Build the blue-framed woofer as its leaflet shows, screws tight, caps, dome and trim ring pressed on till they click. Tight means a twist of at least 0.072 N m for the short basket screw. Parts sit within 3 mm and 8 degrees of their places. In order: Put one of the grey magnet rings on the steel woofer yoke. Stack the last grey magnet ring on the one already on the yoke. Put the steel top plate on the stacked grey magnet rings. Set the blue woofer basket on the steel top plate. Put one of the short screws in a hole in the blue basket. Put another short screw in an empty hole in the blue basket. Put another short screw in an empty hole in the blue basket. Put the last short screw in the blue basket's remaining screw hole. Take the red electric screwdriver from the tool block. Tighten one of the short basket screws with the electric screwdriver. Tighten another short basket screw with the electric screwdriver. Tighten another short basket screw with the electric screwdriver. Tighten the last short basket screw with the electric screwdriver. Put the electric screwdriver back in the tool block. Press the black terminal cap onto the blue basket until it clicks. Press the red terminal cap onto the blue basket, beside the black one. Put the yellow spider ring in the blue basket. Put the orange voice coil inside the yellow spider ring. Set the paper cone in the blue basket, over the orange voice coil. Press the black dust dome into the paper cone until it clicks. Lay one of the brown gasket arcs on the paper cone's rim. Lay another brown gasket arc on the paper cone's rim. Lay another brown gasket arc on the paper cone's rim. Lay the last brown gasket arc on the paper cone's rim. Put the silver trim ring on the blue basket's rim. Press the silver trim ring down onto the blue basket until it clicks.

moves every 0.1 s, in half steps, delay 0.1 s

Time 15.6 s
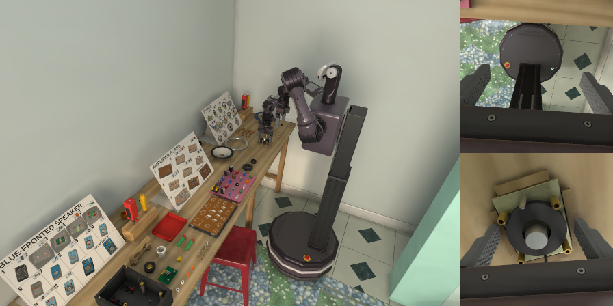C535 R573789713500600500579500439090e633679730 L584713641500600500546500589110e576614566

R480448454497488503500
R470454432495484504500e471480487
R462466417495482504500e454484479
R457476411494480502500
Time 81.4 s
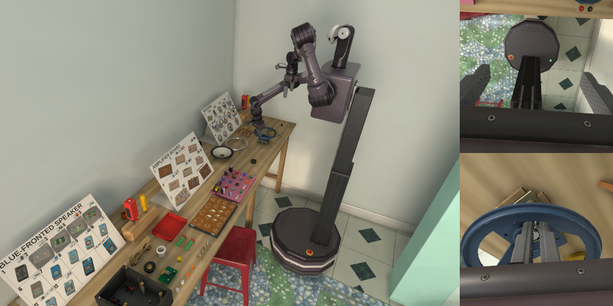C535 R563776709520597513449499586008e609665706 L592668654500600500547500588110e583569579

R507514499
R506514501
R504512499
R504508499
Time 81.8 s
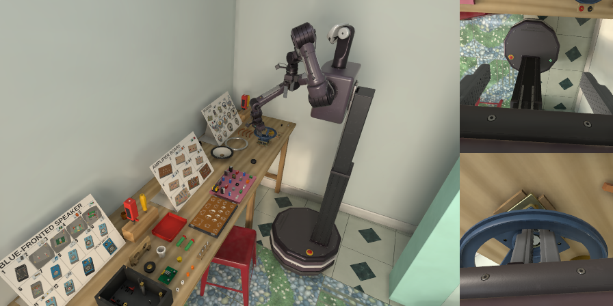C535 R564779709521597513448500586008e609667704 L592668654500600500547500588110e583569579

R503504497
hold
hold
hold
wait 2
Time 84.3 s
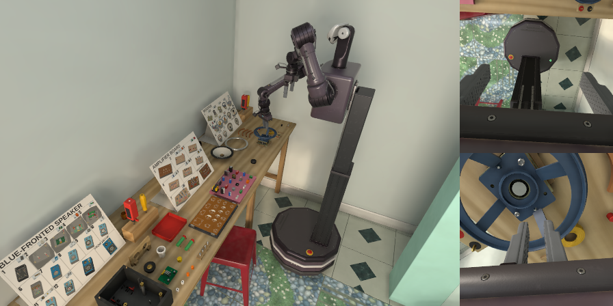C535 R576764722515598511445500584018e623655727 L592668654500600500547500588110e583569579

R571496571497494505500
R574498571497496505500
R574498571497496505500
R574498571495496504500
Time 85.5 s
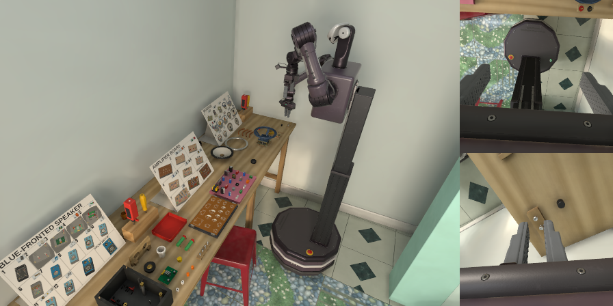C535 R625765771503600502435500576018e672645745 L592668654500600500547500588110e583569579

R540556539495496504500
R521554519
R508524504
hold
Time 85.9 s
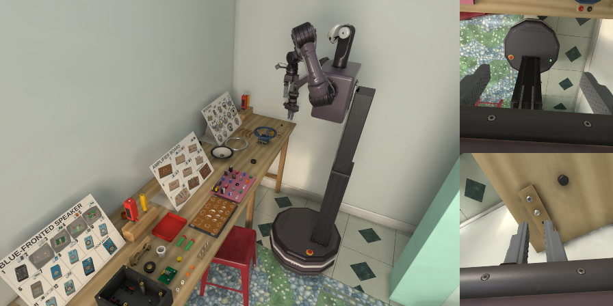C535 R632776779500600499434501575018e671650745 L592668654500600500547500588110e583569579

R502496496501500502500
hold
hold
hold
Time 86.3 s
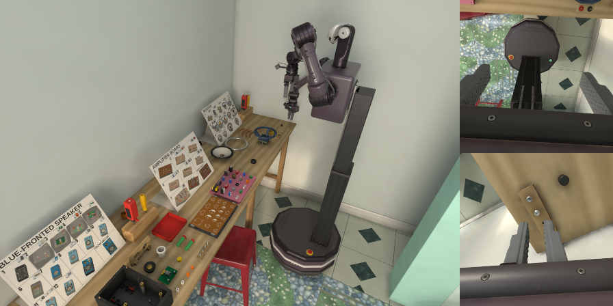C535 R633776779500600500434500575018e671650745 L592668654500600500547500588110e583569579

R497498497
R496498495
hold
hold
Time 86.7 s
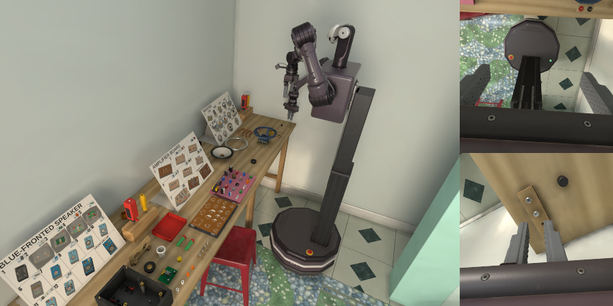C535 R632776779500600500434500575018e671650745 L592668654500600500547500588110e583569579

R500498497
hold
R500502497500500500503
R502528499
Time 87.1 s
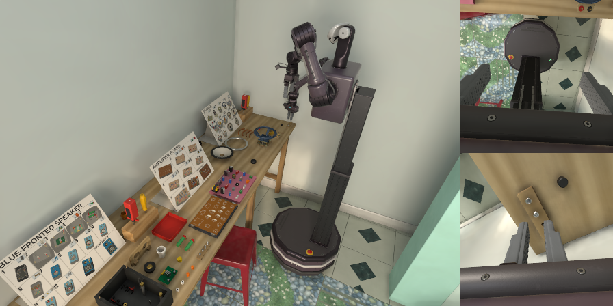C535 R632776779500600500434500575018e670651745 L592668654500600500547500588110e583569579

R502556499
R503556497
R502540496
R503520497
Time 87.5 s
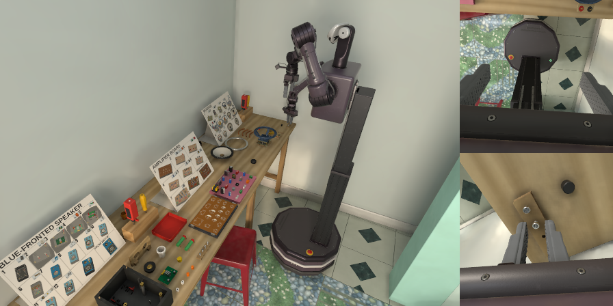C535 R632787779500600500434500575021e665657743 L592668654500600500547500588110e583569579

hold
hold
hold
R500498497
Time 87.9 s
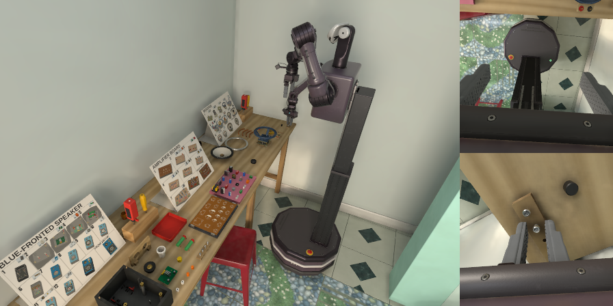C535 R632788779500600500434500575021e664660742 L592668654500600500547500588110e583569579

hold
R500498497502500499479
hold
hold
hold
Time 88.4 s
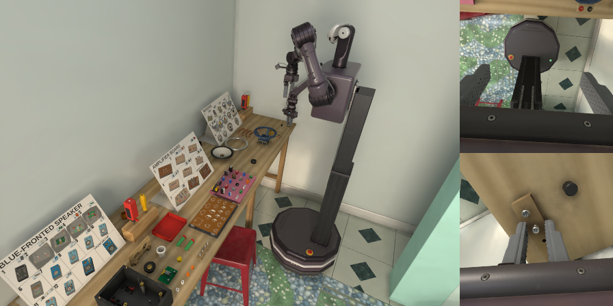C535 R632789779500600500434500575020e663660742 L592668654500600500547500588110e583569579

hold
hold
R500490497
R500478497
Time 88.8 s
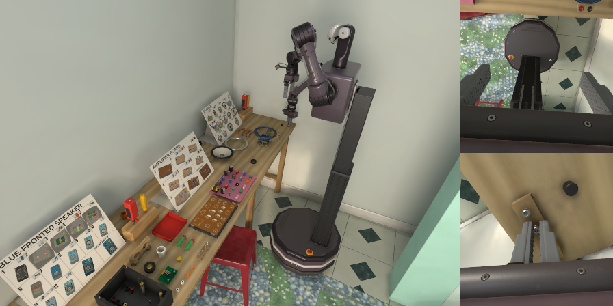C535 R632788779500600500434500575008e663660742 L592668654500600500547500588110e583569579

R500456497500508500500
R499430496498526501500e529452513
R494410489498540501500
R482402478500546500500
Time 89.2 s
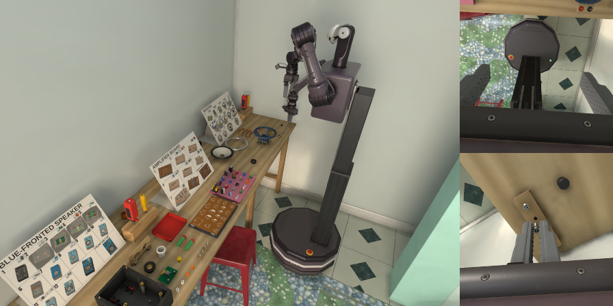C535 R631779779500600500441500581008e668653744 L592668654500600500547500588110e583569579

R465410464500548500500
R447430448499548498500
R432454437499548498500
R423474429500546500500
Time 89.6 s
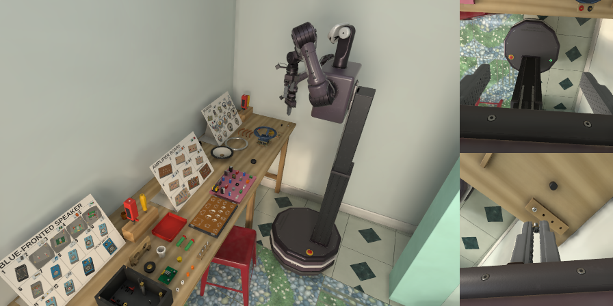C535 R624761772500600500473500596008e676644745 L592668654500600500547500588110e583569579

R422490427500546500500
R423496426500548500500
R423498426500548500500
R423498426500548500500
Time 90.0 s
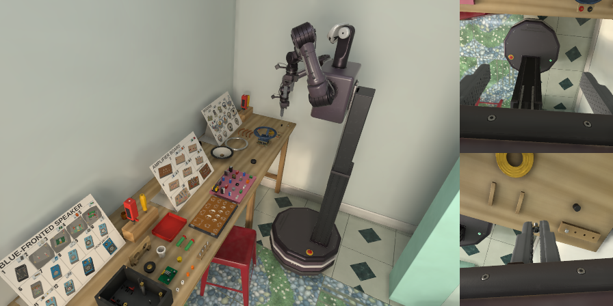C535 R607758757500600500509500600008e668646745 L592668654500600500547500588110e583569579

R422498424500548500500e429516489
R423498426500548500500
R422500427500548500500
R423508426500548500500
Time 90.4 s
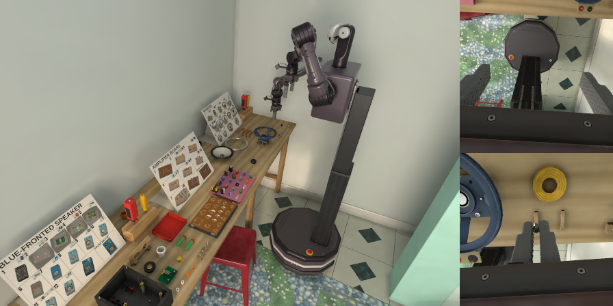C535 R590758741500600500544500590008e653650743 L592668654500600500547500588110e583569579

R427522431501548502500
R435542437500548500500
R451562453500544500500
R471578472501538502500
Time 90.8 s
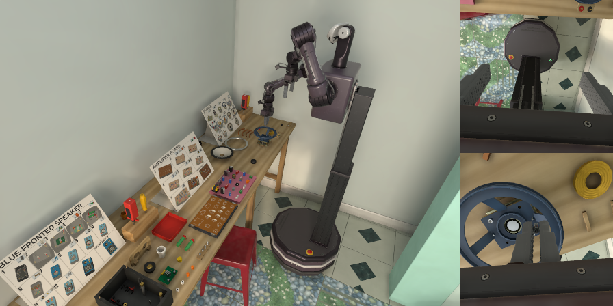C535 R573763726501600500574500568008e637658735 L592668654500600500547500588110e583569579

R491566486501526502500
R501530494
R502504499
hold
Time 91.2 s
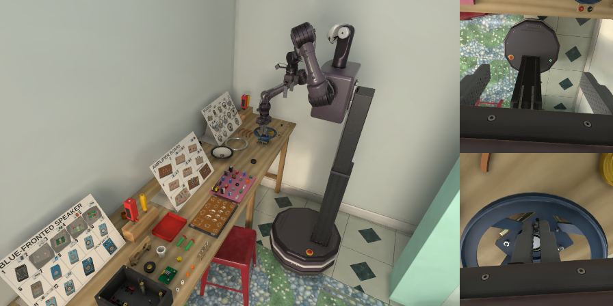C535 R569776722500600500586500552008e632666729 L592668654500600500547500588110e583569579

hold
hold
R502504499
R503510497500502500500
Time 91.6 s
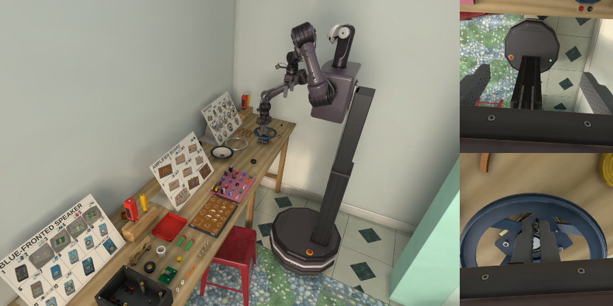C535 R570776722500600500585500552008e632666729 L592668654500600500547500588110e583569579

R503512497
R503510497
R503510497
R503510497
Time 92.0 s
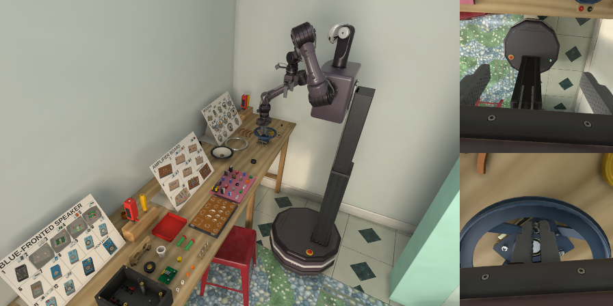C535 R570779722500600500586500551008e631668728 L592668654500600500547500588110e583569579

hold
R500500497
hold
hold
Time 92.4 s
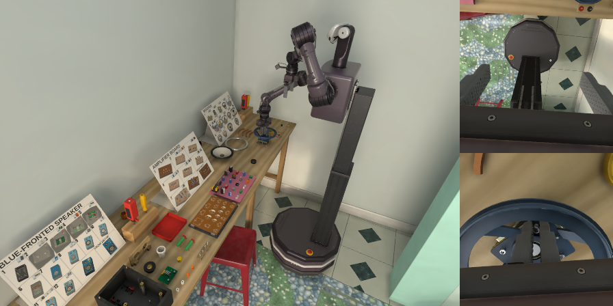C535 R570781722500600500586500551008e631668727 L592668654500600500547500588110e583569579

hold
hold
R503496497
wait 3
R500498497500500500510
hold
hold
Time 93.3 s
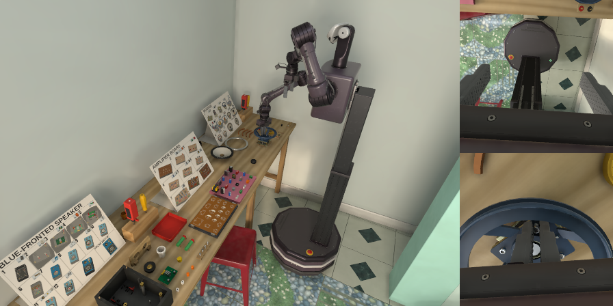C535 R570780722500600500586500551008e631668727 L592668654500600500547500588110e583569579

R503498497
hold
hold
R500492497
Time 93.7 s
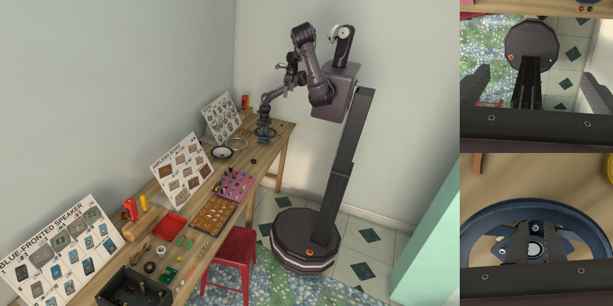C535 R570780722500600500586500551018e631668727 L592668654500600500547500588110e583569579

R500480497
R508458504
R520434512500504500500
R539430528500506500500e543458542
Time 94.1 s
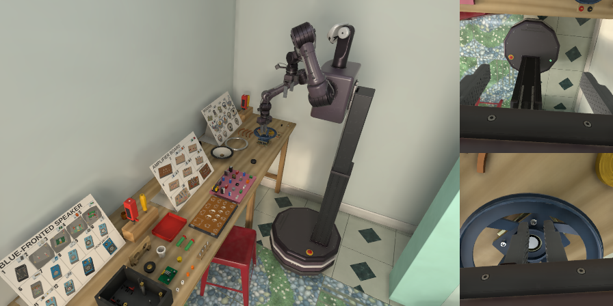C535 R571774723500600500586500551018e633666730 L592668654500600500547500588110e583569579

R561446548500508500500
R577466561500508500500
R580482566500508500500
R582494567500506500500
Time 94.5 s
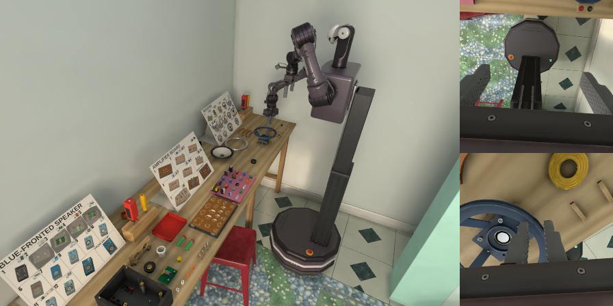C535 R585764735500600500589500546018e647658739 L592668654500600500547500588110e583569579

R582498567500506500500
R583498566500508500500
R583498566500508500500
R584498568500506500500
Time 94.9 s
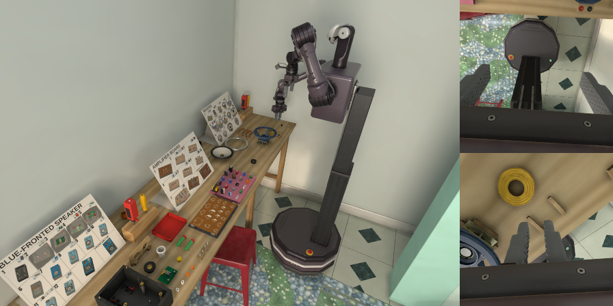C535 R603764750500600500591500541018e663654744 L592668654500600500547500588110e583569579

R582498567500506500500
R582506567502508499500
R579516564502508499500
R569534555500506500500e507502499
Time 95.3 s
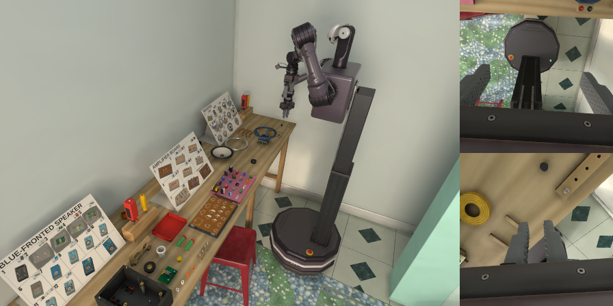C535 R621765766500600500593500535018e676651744 L592668654500600500547500588110e583569579

R546558537500506500500
R522556518
R511528504
hold
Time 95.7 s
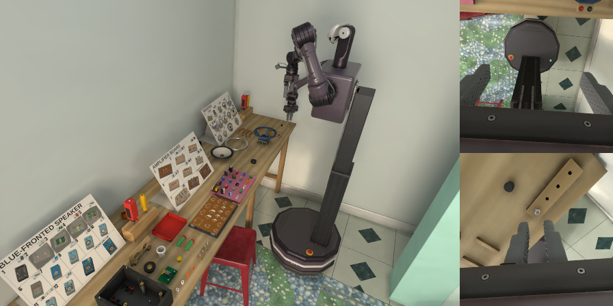C535 R629776774500600500595500532018e675654744 L592668654500600500547500588110e583569579

hold
hold
hold
R499530498500500500503
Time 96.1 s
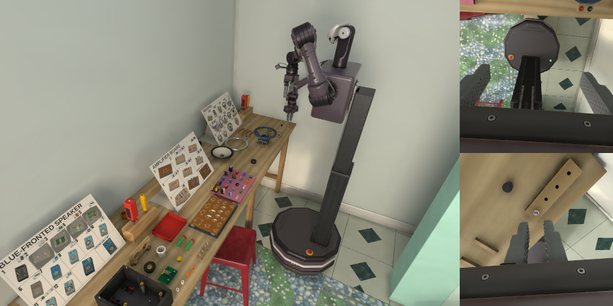C535 R630776773500600500595500532018e675654743 L592668654500600500547500588110e583569579

R497560500
R499560498
R502542499
R502520496
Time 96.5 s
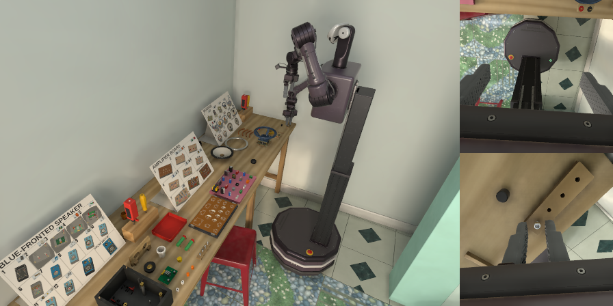C535 R629787774500600500595500533021e669661742 L592668654500600500547500588110e583569579

hold
hold
R503498497
hold
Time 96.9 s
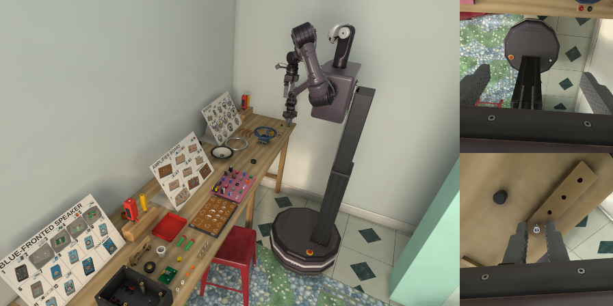C535 R629788774500600500595500533021e668662741 L592668654500600500547500588110e583569579

hold
hold
hold
hold
R500496497500500500479
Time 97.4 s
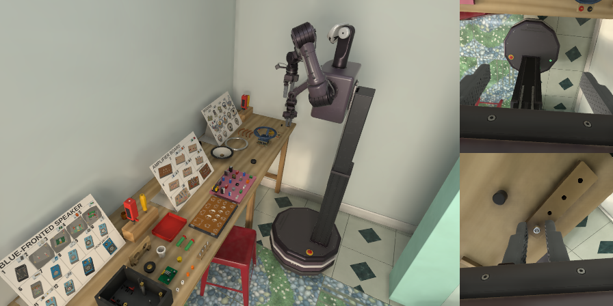C535 R629789774500600500595500533021e668663741 L592668654500600500547500588110e583569579

hold
hold
hold
hold
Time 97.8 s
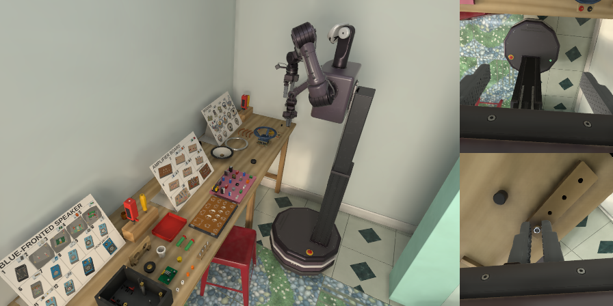C535 R629788774500600500595500533008e668663741 L592668654500600500547500588110e583569579

hold
R503490497
R502480499
R500458497
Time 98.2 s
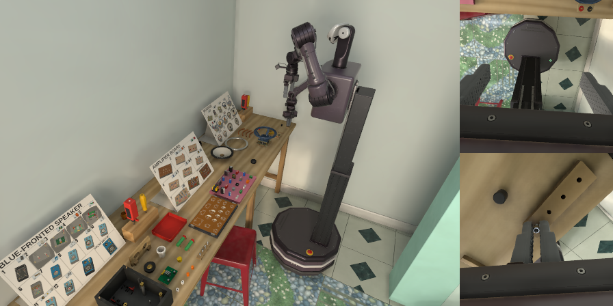C535 R629787774500600500595500533008e668662741 L592668654500600500547500588110e583569579

R500434497500498500500
R497416490500496500500
R488408479500494500500
R476414465500494500500
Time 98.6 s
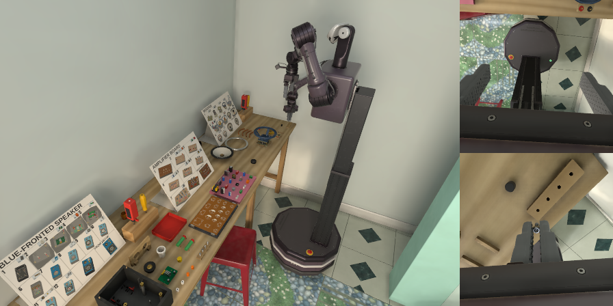C535 R628772773500600500594500534008e675654743 L592668654500600500547500588110e583569579

R462428448499496498500
R451448434499496498500
R445470424500494500500
R441486419500494500500e464504504
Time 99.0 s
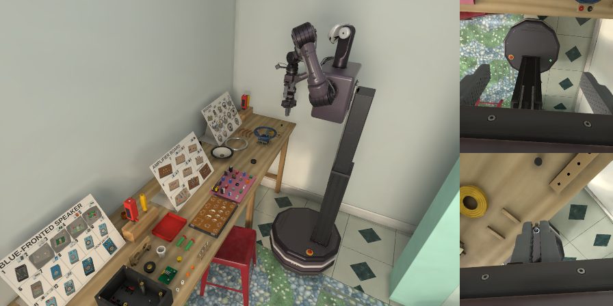C535 R620759761500600500593500538008e680648744 L592668654500600500547500588110e583569579

R440496418500494500500
R441498419500494500500
R442498418500496500500
R441498416500496500500
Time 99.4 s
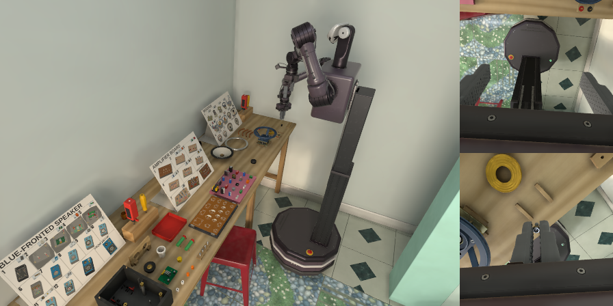C535 R606758744500600500591500542008e671650745 L592668654500600500547500588110e583569579

R441498416500494500500
R441498416500494500500
R440498418500496500500e428518485
R441502419500496500500e424516480
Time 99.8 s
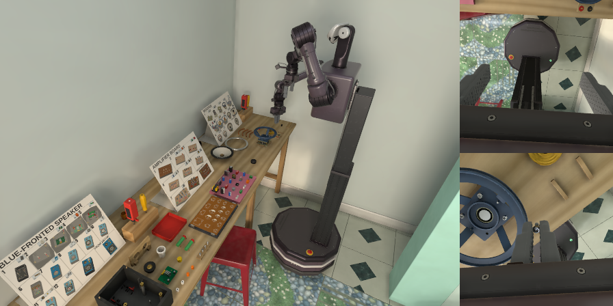C535 R593758725500600500589500545008e658655743 L592668654500600500547500588110e583569579

R441508419500494500500e424520474
R448524424500494500500e426528467
R454544432500494500500e434536461
R465562448e446538459
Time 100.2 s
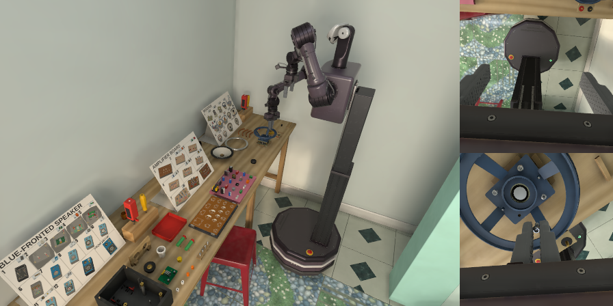C535 R580762709501600500587499549008e642659737 L592668654500600500547500588110e583569579

R480576470500496503500
R491564486
R499530496
hold
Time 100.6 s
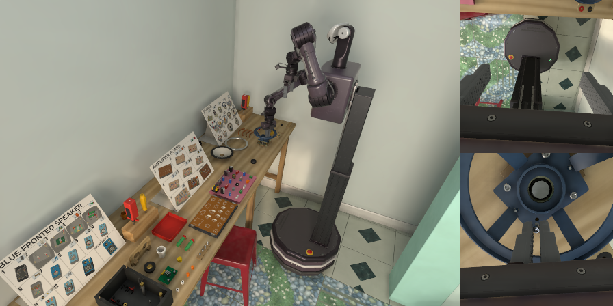C535 R576776703500600500586500551008e634667730 L592668654500600500547500588110e583569579

hold
hold
R503504497
R503510497
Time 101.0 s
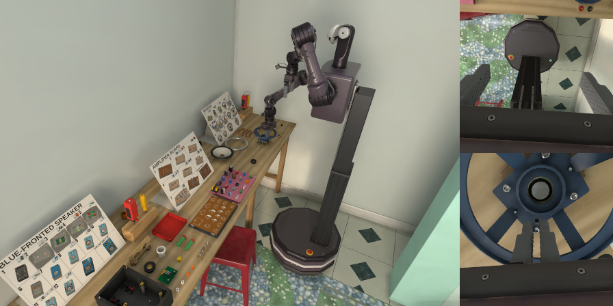C535 R576776703500600500586500551008e634668730 L592668654500600500547500588110e583569579

R502512496
R502512496
R503512497
R503510497
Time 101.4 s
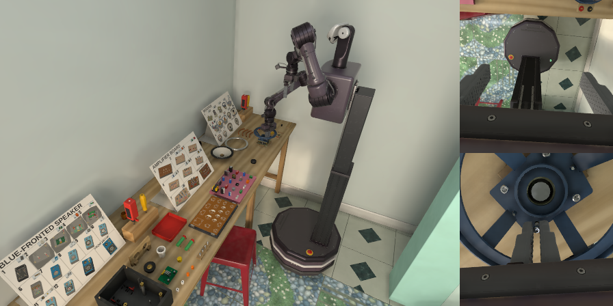C535 R576779703500600500586500551008e634669729 L592668654500600500547500588110e583569579

R502504499
hold
hold
hold
R502498499502500499510
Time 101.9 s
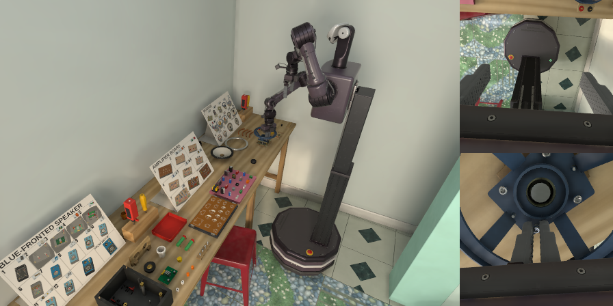C535 R576781703500600500586500551008e634670728 L592668654500600500547500588110e583569579

R502498499502500499509
hold
hold
hold
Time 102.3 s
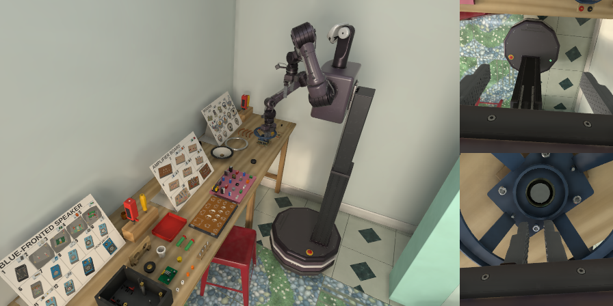C535 R577781703500600500586500551017e633670728 L592668654500600500547500588110e583569579

hold
R500490497
R500476497
R502458499
R500444497
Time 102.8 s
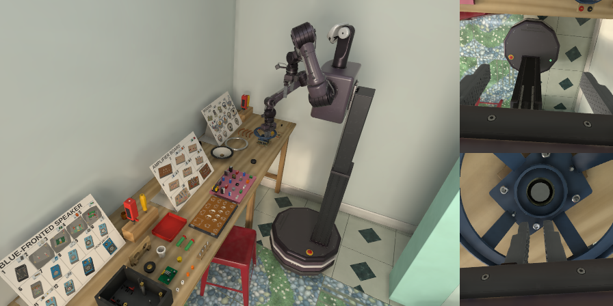C535 R576778703500600500586500551017e634669729 L592668654500600500547500588110e583569579

R500436497
R502436496
R502450499
R502476499
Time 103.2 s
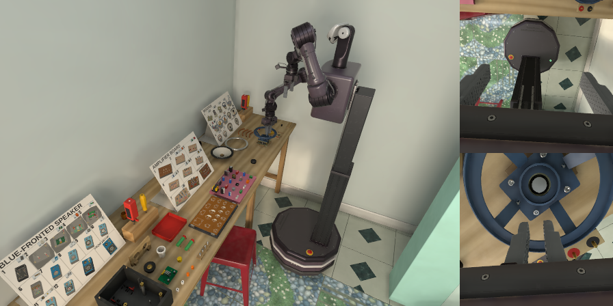C535 R576765703500600500586500551017e636663733 L592668654500600500547500588110e583569579

hold
hold
hold
hold
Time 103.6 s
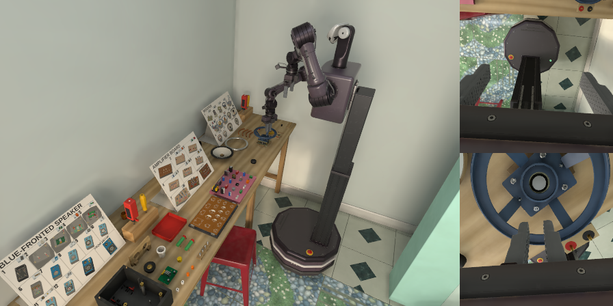C535 R576762703500600500586500551017e636662733 L592668654500600500547500588110e583569579

B501499501
B506494509
B515485523
B525475538
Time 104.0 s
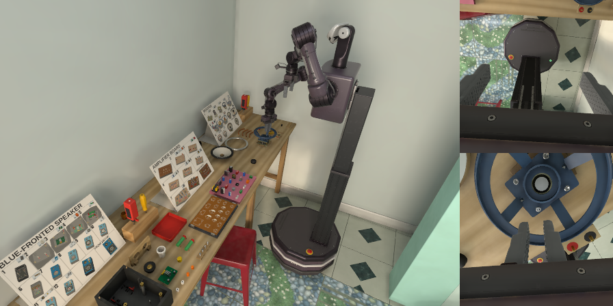C535 R574762703500600501585500553017e634662734 L591668654500600500546500589110e583569580

B534467551
B540463559
B543461562
B541462560
